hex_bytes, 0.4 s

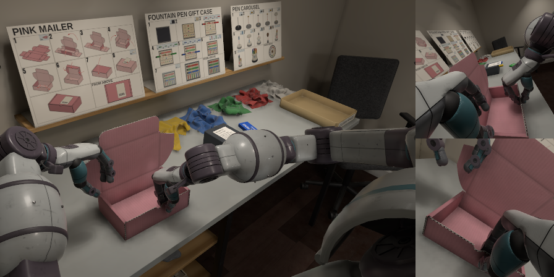R -56 710 748, -1 100 2, -67 -2 74, 0, tips 20 47 153, 28 63 154, 7 64 155. L -228 598 692, 33 94 12, -36 24 -90, 30, tips 21 -33 153, 30 -84 154, 6 -84 155. Base. Camera 763, 5 52 85, 100 -10 0

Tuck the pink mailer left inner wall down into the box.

800800800800800800FF88008008008008008008008008008127775ACA63A8B2E7BF78008008007FF80E7FE800800800800800800
